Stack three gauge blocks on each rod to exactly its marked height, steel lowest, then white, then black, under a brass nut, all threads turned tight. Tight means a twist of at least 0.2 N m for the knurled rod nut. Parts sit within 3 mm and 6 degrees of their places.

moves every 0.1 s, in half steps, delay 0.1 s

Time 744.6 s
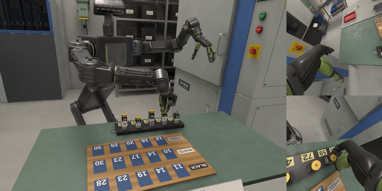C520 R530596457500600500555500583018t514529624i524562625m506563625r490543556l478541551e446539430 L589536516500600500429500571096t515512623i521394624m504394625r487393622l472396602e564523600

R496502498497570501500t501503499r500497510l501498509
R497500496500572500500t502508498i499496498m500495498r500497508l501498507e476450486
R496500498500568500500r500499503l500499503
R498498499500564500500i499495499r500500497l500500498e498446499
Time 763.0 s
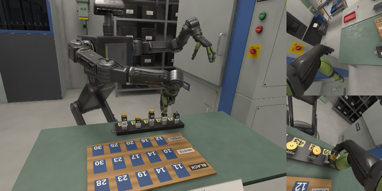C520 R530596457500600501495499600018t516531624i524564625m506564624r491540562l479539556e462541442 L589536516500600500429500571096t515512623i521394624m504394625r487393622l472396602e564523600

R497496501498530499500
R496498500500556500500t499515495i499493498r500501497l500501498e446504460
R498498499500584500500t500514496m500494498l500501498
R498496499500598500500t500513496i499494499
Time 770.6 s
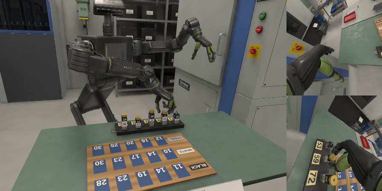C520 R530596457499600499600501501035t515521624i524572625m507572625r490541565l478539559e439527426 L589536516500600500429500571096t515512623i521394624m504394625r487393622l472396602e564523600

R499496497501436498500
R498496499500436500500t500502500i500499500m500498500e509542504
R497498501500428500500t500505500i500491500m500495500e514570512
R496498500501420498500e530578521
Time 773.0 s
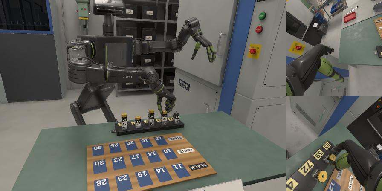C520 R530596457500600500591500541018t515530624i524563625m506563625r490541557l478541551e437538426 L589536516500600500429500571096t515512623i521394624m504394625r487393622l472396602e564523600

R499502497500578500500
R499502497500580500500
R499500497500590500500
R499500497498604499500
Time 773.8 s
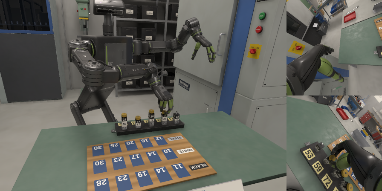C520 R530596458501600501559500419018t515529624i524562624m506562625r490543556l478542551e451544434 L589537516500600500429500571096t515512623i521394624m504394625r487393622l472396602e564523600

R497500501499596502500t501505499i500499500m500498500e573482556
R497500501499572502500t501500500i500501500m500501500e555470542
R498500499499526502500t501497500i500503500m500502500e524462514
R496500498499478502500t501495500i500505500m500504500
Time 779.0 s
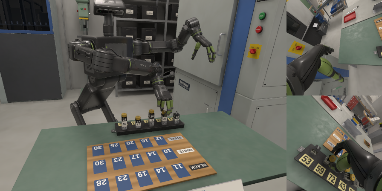C520 R530597457499600499559500419035t514521624i524572625m506572625r490540560l478540555e452529433 L589536516500600500429500571096t515512623i521394624m504394625r487393622l472396602e564523600

R498498499500390500500r500501503l500500502e427480462 Le499498502
R496500500500402500500r500500502
R497496501502420501500r500500502l500500502e472472489
R498496499502432501500 Le501502498
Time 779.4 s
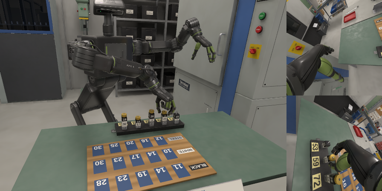C520 R530597457499600499597500475035t515522624i524572625m506572625r490541564l478540557e442526427 L589537516500600500429500571096t515512623i521394624m504394625r487393622l472396602e564523601

R499498497503438499500r500500501
R498500499502440501500r500500501l501500501
R498496499500442500500
R497496501501442498500l501499501e499550502
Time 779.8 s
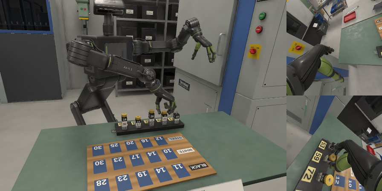C520 R530597457499600500597501523035t515522624i524572625m506572625r490540566l478540559e440522426 L589537516500600500429500571096t515512623i521394624m504394625r487393622l472396602e564523600

R497498501501438498500t500505500i500495500m500495500e499576502
R496498500500428500500e518588513
R496498498500418500500i500495500m500495500e538580527
R496500500500408500500t500504500i500495500m500495500
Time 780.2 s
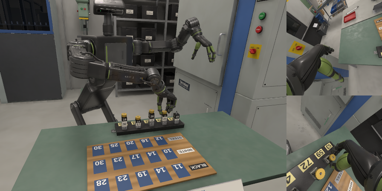C520 R530597457499600500576501565028t515525624i524568625m506568625r490540566l479539560e441536427 L589536516500600500429500571096t515512623i521394624m504394625r487393622l472396602e564523600

R497498501501398498500t500504500m500496500
R497498501499404497500t500504500i500499500
R496498500498424499500t501503499i499498499m500499499r500500499l500500499
R496498498500454500500t501510497i499495498m500496498r500500497l500500498
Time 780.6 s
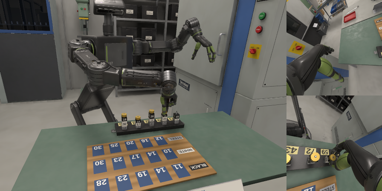C520 R531597457500600500516499599021t515528625i524565626m506564625r490540566l479539560e456543437 L589537516500600500429500571096t515512623i521394624m504394625r487393622l472396602e564523600

R496498498500482500500t501515495i499492497m500494497l501500497
Rt501515495i499492498m500493497r500500497
Rt500510497i499495499m500495498r500500497l501501497
Rr500500497
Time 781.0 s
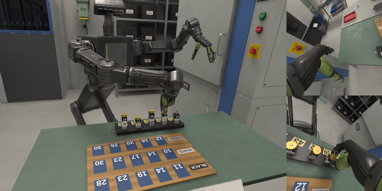C520 R530597457500600501495499600018t515531624i524564625m506564625r490540563l479539557e462542442 L589536516500600500429500571096t515512623i521394624m504394625r487393622l472396602e564523600

R496496500497514501500i499494498r500500497l500500498
R496494500497536501500r500500497l500500498
R496494500500564500500e440504455
R496496498501590498500t501511497r500501497l500501498
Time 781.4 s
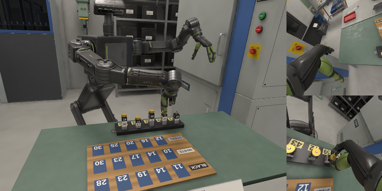C520 R530597457499600499508501600019t515530624i523564625m506564625r490540560l479540554e459543439 L589537516500600500429500571096t515512623i521394624m504394625r487393622l472396602e564523600

R496496498501598498500t501513496i499493498m500494497l500501498e415496450
R498494499501594498500t502515495i499492498m500492497e431472459
R498496499500588500500t502515495r499501499l500501499
R498496499498580499500l500501499
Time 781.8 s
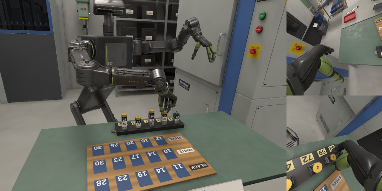C520 R530597457499600500568501573018t514531623i524564625m506564624r490541557l479541552e442541429 L589536516500600500429500571096t515512623i521394624m504394625r487393622l472396602e564523600

R498496499499574497500r500501499
R498496499501570498500t501509498i499495499m499495499r500501499e483498494
R498496499501574498500e492540503
R498498499501582498500t501509498r500501499e501568512
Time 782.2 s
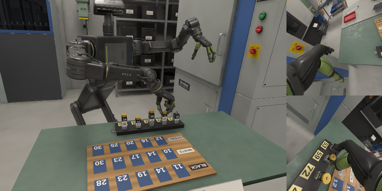C520 R530597457499600500597501526018t515531623i524564625m506564625r490542556l478542551e436536426 L589536516500600500429500571096t515512623i521394624m504394625r487393622l472396602e564523600

R499496497501590498500t502508498i499496499e517580524
R499496497500600500500t502507498m500496498
R499496497498598499500t501505499i499498499m500498499
R500496500498580499500t501501500i500499500m500501501
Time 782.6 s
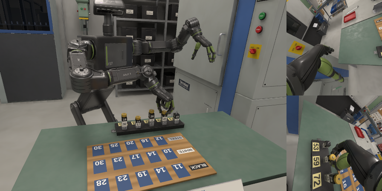C520 R530597457499600501592501461018t514530624i524564625m506562625r490543556l478542551e440550430 L589536516500600500429500571096t515512623i521394624m504394625r487393622l472396602e564523600

R500498500498554499500t501499500i500502500m500504501
R499498502500526500500t501497500i500504500m500506501
R499498502500500500500t502494500i500507500m500508500r500499502l500499501
R498500499499474502500t502494500r500499504
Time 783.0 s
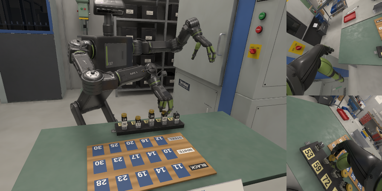C520 R530596457500600500568500426025t513527624i524567625m506567625r490543556l478542551e447553435 L589536516500600500429500571096t515512623i521394624m504394625r487393622l472396602e564523600

R496500498499448502500l501498505
R496500498500424500500t501498500r500499506l501499504
R496498500500410500500l501498504
R497498501500406500500r500500504l500499504e460474476
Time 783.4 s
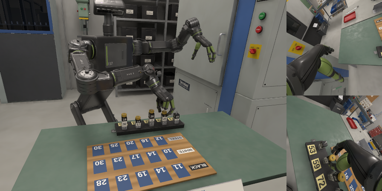C520 R530597457499600500593501462035t515521624i524571625m506572625r490541561l479540555e438551429 L589536516500600500429500571096t515512623i521394624m504394625r487393622l472396602e564523600

R499498502500412500500r500500502l500500504e474464481
R498496499501428498500r500500502
R498496499501450498500
R498498499501474498500r500499502
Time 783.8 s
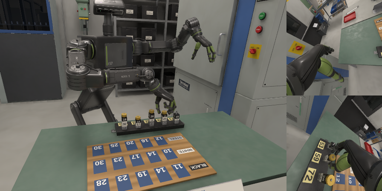C520 R530597457500600499598500520035t515521624i524571625m506572625r490541565l479539559e435546427 L589536516500600500429500571096t515512623i521394624m504394625r487393622l472396602e564523600

hold
hold
hold
hold
hold
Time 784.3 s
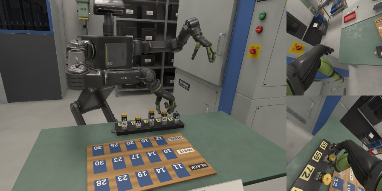C520 R530597457500600500596500527035t515521624i524571625m506572625r490540566l479539559e435546427 L589536516500600500429500571096t515512623i521394624m504394625r487393622l472396602e564523600

R496500500
hold
hold
R499496502500502500500
R498494504500504500500t500506500i500494500m501494500
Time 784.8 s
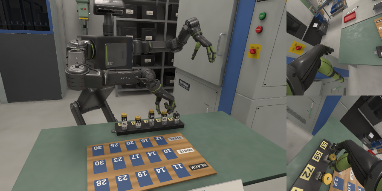C520 R530597457500600500596500526035t515521624i524571625m506572625r490540566l479539559e435546427 L589536516500600500429500571096t515512623i521394624m504394625r487393622l472396602e564523600

R498494504500504500500t500512500i500488500m501488500
R497496501500504500500i500488500m500488500
R497498501t500509500i500494500m500495500
Rt501506498i499497499m499497498
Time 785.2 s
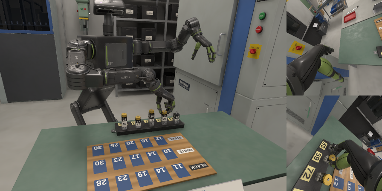C520 R530596458500600500597500523020t515528625i525563626m507563626r490540566l479539559e435545427 L589536516500600500429500571096t515512623i521394624m504394625r487393622l472396602e564523600

Rt502520493i498491496m499491495r500500498l500500498
R496502498500502500500t504531487i497485494m499485492r500500497l501500497
R498500499500516500500t504531487i497484494m500484493
R497498501500532500500t503532486i497483494m500484493r500500497l501501497e504494500
R497498501500538500500t503532485i497483493r500500497
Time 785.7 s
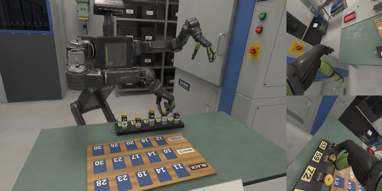C520 R530597458500600500598500519017t516531624i524563625m506563625r490540564l479539557e435546427 L589536516500600500429500571096t515512623i521394624m504394625r487393622l472396602e564523600

R496498500500538500500m499483492l500500498
R496498500501538498500t506531486r500500497l500500498
R496498500501536498500t507529487i496485494m498483492l500500498
R496498500500524500500
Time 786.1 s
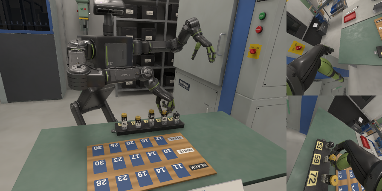C520 R530597458500600500600500490016t512532623i525561625m508564625r491540561l479540554e436546427 L589537516500600500429500571096t515512623i521394624m504394625r487393622l472396602e564523600

Rt509528488m498483492r499501498l500501498
hold
hold
R496498498500516500500t508529487i497483494r500501499l500501499
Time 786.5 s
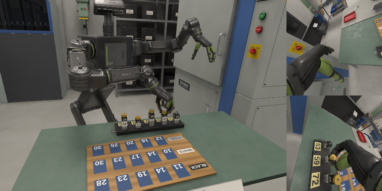C520 R530597458500600500598500480016t513532623i524562625m505563625r490540558l479541552e437547428 L589536516500600500429500571096t515512623i521394624m504394625r487393622l472396602e564523600

R498498499500532500500
R497498501500540500500
R497498501500538500500r500501499
R497498501500524500500
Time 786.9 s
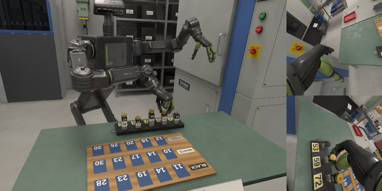C520 R530597458500600500592500462016t513532623i525562625m505563625r490541557l478542551e440549429 L589536516500600500429500571096t515512623i521394624m504394625r487393622l472396602e564523600

hold
Rt509528488r500501499
hold
R496498498500502500500
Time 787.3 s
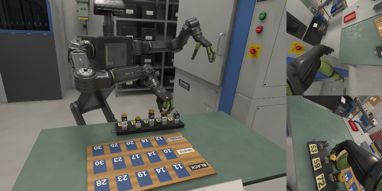C520 R530597458500600500588500452015t513532623i525562625m505563625r490542556l478542551e441550430 L589536516500600500429500571096t515512623i521394624m504394625r487393622l472396602e564523600

R497498501500516500500
R497498501500532500500
R497498501500540500500e531502515
R497498501500538500500
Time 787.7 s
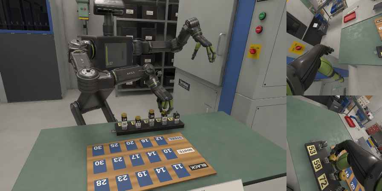C520 R530597458500600500580500440015t513532623i525562625m505563625r490543556l478542551e444550432 L589536516500600500429500571096t515512623i521394624m504394625r487393622l472396602e564523600

R497498501500524500500
Rt510528489m500484493
hold
hold
R496498500500518500500t511527489
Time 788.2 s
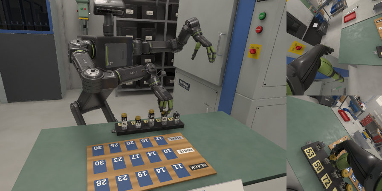C520 R530597458500600500570499429016t513532623i525561625m505564625r490543556l478542551e448551434 L589536516500600500429500571096t515512623i521394624m504394625r487393622l472396602e564523600

R497498501502534501500m500484493
R497498501502540501500
R497498501500538500500
R496498503500524500500
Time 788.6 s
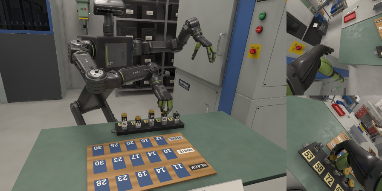C520 R530597458500600500555500417016t514531624i525561625m506564625r490543556l478542551e452552437 L589536516500600500429500571096t515512623i521394624m504394625r487393622l472396602e564523600

hold
hold
R496500500500518500500
R497500501500530500500
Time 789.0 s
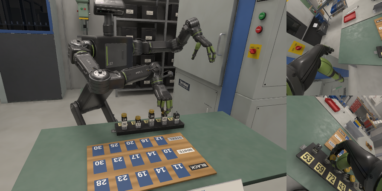C520 R530597458500600500545500411016t513531624i525561625m506564625r490543556l478542551e455553439 L589536516500600500429500571096t515512623i521394624m504394625r487393622l472396602e564523600

R496498503499524502500t511526489
Rt504524490m499482492
Rt496517493m499481491
Rt491510496i498492497m500486494
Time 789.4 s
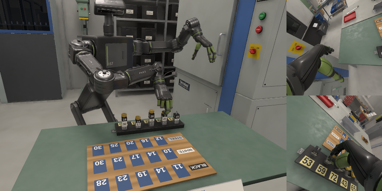C520 R532597458500600499533499405000t527546618i524557624m506563625r490543556l478542551e458554442 L590537516500600500429499571096t515512623i521394624m504394625r487393622l472396602e564523600

R495496502500500500500t491506498i498493497
Rt491506497
Rt492511496i498489496m499483493
hold
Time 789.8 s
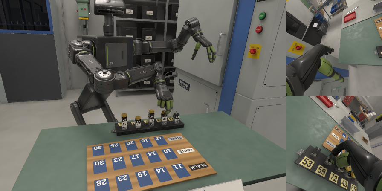C520 R532597458501600499532499405000t527548618i523556624m506562625r490543556l478542551e458554442 L589536516500600500429500571096t515512623i521394624m504394625r487393622l472396602e564523600

Rt495510496
R489498504t494504499i498495498m500488495r500500501l501499501
R486498506502498501500t492488503i500506500m501499498r500497503l501498503
Rt490475505i502515502m501508500r500498506l501497506
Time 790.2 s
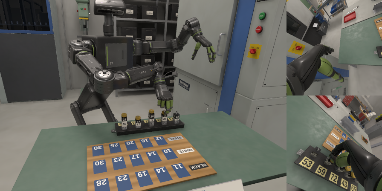C520 R532597458501600499532499405000t527549619i524555624m506562626r490542556l479541552e457554442 L590537516500600500429500571096t515512623i521394624m504394625r487393622l472396602e564523600

Rt489470506i501517502m500509500l500498507
Rt488467506i500513502m500509500r500500503
Rt486475502i499505500m500504500r500500502
R499500497t495495500m500501500r500500502
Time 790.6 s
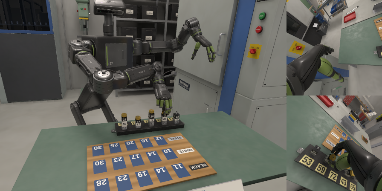C520 R530596459500600500533500405033t518523624i525572626m506571625r490540562l479539558e457554441 L589536516500600500429500571096t515512623i521394624m504394625r487393622l472396602e564523600

Rt499504500i499499500m500499500
Rt502508501i500499500r500500502
R497496501r500500502
R497494501t501503500
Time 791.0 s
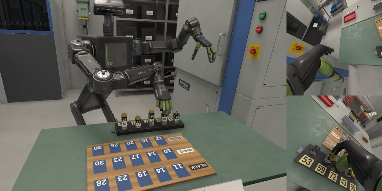C520 R530597458500600500533500406036t514520624i524572626m506572625r490540564l479539559e457554441 L589537516500600500429500571096t515512623i521394624m504394625r487393622l472396602e564523600

R498494499
Rr500500501
R498496499
R496496498
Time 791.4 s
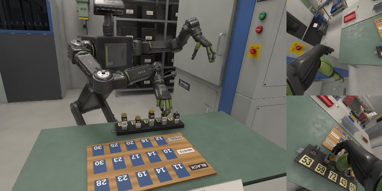C520 R530596458500600500533500406034t515522624i524572626m506572625r490540565l479539559e457554441 L589536516500600500429500571096t515512623i521394624m504394625r487393622l472396602e564523600

R496494498
R498488499
R497478501e506478496
R497474501e506468492
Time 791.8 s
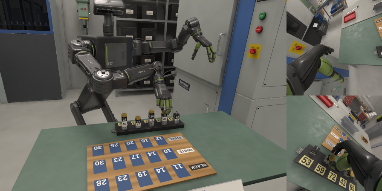C520 R530595458500600500533500406034t515523624i524572626m506572625r490540566l479539559e457553441 L589536516500600500429500571096t515512623i521394624m504394625r487393622l472396602e564523600

R496474498e505472494
R496482500e504484497
hold
R497498501
